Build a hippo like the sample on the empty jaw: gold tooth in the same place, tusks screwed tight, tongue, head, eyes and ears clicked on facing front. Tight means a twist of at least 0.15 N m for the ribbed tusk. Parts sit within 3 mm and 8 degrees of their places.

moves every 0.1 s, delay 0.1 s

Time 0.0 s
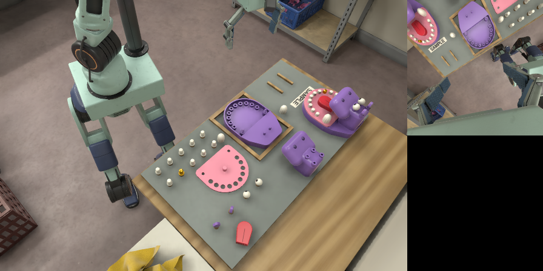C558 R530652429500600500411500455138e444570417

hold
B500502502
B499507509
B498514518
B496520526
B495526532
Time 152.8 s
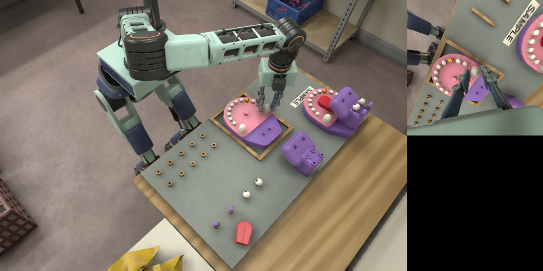C558 R547696402500600500599500512032e465616372

R500501500500446500500
R501501500500447500500e503519493
R500500500500456500500
R500500500500470500485
R500500500500495500500
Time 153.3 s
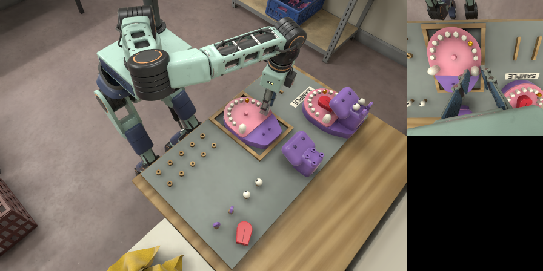C558 R547696402500600500547500588032e466625368

R500500500500520500500e500495502
R500500500500539500500
R500500500500549500500e499485506
R500500500499554500492
R500500500500554500500e499482508
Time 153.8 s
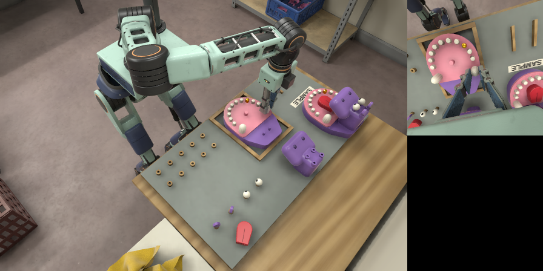C558 R547696402500600500577500563022e465621370

R500500500500556500500
R500500500500555501500e500483509
R500500501500555501500
R500500501500556500500e501481511
R500500501500555500500
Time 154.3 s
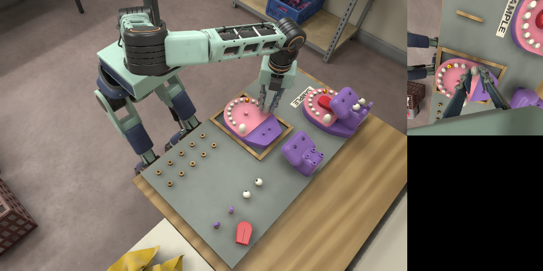C558 R547696402500600500594500467022e465611375

R500500500500554500500e502481513
R500501500500556501500
R500501500500556501500e503481516
R500501500499556500500
R500501500499555500500e503482518
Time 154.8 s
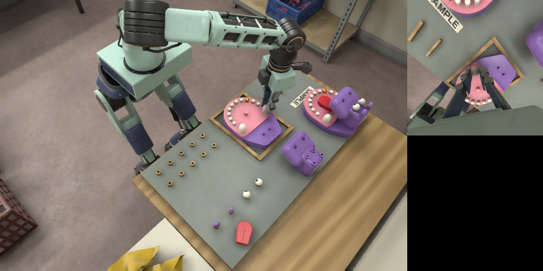C558 R546696402500600500519500402022e466600382

R500501500500554500500
R500501500500555500500e504483519
R500501500499554500500
R500501500500554500500e506484520
R500501500500555500500
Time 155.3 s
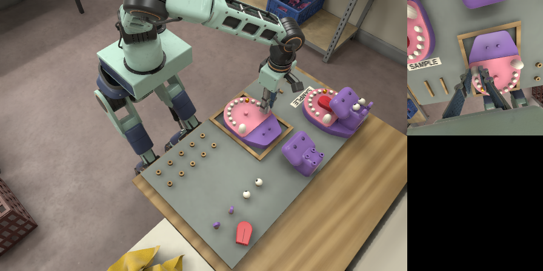C558 R546696402500600500425500434022e467590393

R500501500500554501500e506488519
R500501500499555501500
R500501500499555501500e507489519
R500501500499556501500
R500501500500555500500e506492517
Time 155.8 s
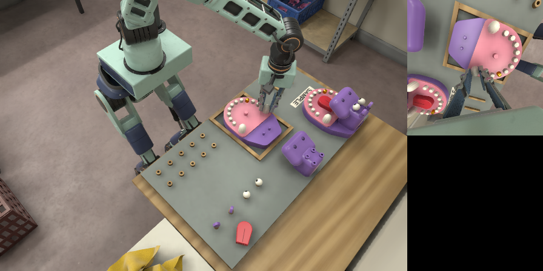C558 R546697402500600500405500530022e470583404

R500502500500555500500
R500502500500551500500
R500501500499532501500
hold
R500501500500501500500
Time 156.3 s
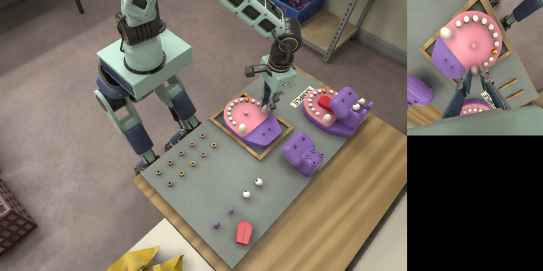C558 R546697402500600500464500593022e473579412

hold
hold
R500501501500477500510e497504490
R500501501500454500509
R500502500500445500500
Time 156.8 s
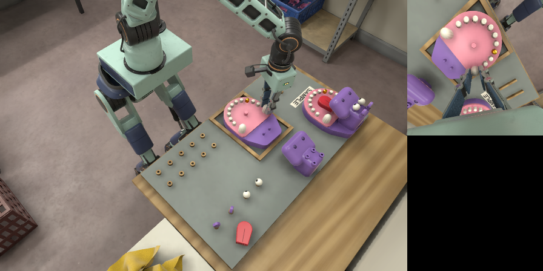C558 R546696402500600500454500589024e473580411

R500501500500444500500e494509480
R500500500500445500500
R500500499500445500500e494512479
R501500500500446500500
R501500499501445500500e495514479
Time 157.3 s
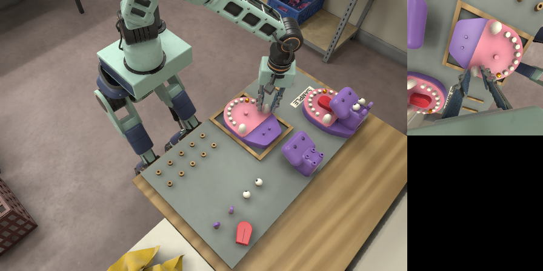C558 R546697402500600500400500505031e470584401

R500500500501444500500e495516478
R499500500500446500500
R500500500500445500500e496517479
R500500500500445500500
R500500499500446500500e497520480
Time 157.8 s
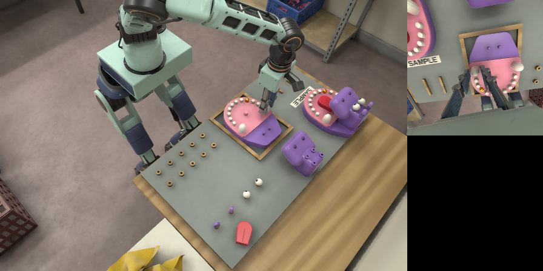C558 R546697402500600500445500417031e467592390

R500500501500445500500
R500500500500445500500e499521482
R500500500500444500500
R500500500500445500500e500521484
R500500500500445500500
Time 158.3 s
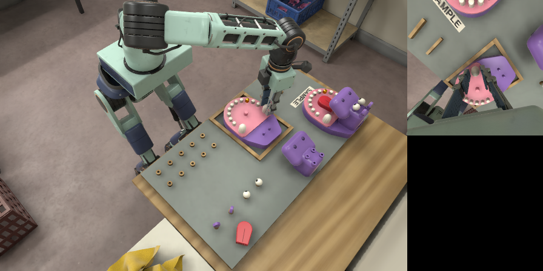C558 R547697402500600500543500410031e465603380

R500501500500445500500e501521487
R500501500500445500500
R500500500500446500500e502520490
R500500500500445500500
R500500500500446500500e502519491
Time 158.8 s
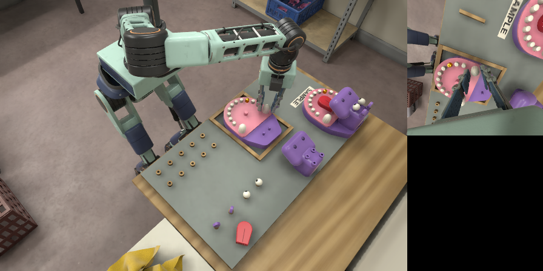C558 R547697402500600500600500492031e465614373

R500500500500446500500
R500500500500444500500e503519493
R500500500500447500500
R500500501500456500500
R500500500500470500485e503510497
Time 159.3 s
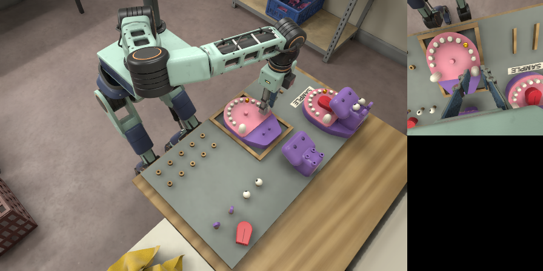C558 R547697402500600500559500580031e466624369

R500501500500495500500
R500501500500519500500
R500500500499538500500e499488504
R500501500500550500500
R500501500500554500492e499484507
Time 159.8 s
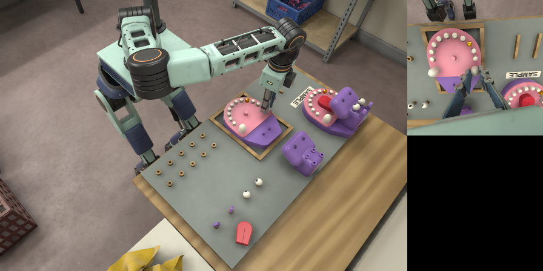C558 R547696402500600500563500578022e466623369

R500501500500555500500
R500501500500555500500e500482509
R500501500500555501500
R500501500500554501500e501482510
R500501500499555500500
